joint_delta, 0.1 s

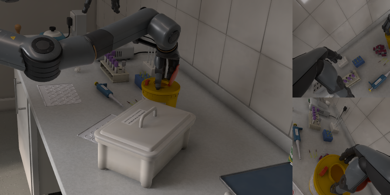R joints 62 44 -38 62 84 -70 -28, 733 -225 147, -1 1 -100, 66 75 0, 71, tips 16 3 124, 28 90 125, 6 91 123, -13 40 66. L joints 68 45 -41 106 51 -98 59, 622 91 302, 0 0 -100, -100 0 0, 96, tips 17 13 122, 29 -106 123, 6 -107 125, -18 -107 121. Torso joints 587. Camera 169 -1308 652, 39 82 -42, 92 -39 8

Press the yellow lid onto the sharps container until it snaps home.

R497491494482502500489501t500498500i500500501m500499501r500500500 L503497497491500502497500 T499
